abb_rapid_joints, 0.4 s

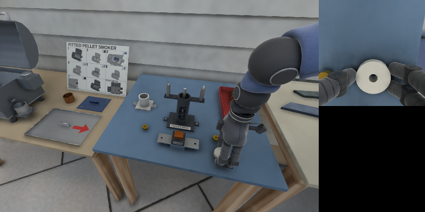R joints 127 26 -118 139 -59 14 9, 494 -70 29, 0 0 -100, -99 -17 0, 46, tips 0 -35 177, 15 34 178, -15 34 178. Torso joints 463. Base. Camera 133 28 507, 70 29 -65, 37 -93 0
MoveAbsJ [127.1,25.7,-117.8,138.6,-59.1,14.5,8.9], vmax, fine, tool0;
g_MoveTo 46.1;
Set_thumb [0.0,-34.6,176.7];
Set_index [15.2,34.3,177.9];
Set_middle [-15.2,33.8,178.1];
Set_torso [463.0];
Set_base [0.0,0.0,0.0];

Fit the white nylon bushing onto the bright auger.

MoveAbsJ [131.6,26.5,-114.9,137.4,-60.1,21.4,8.6], vmax, fine, tool0;
g_MoveTo 28.8;
Set_thumb [0.0,-21.6,173.6];
Set_index [15.2,23.7,175.9];
Set_middle [-15.2,22.3,176.2];
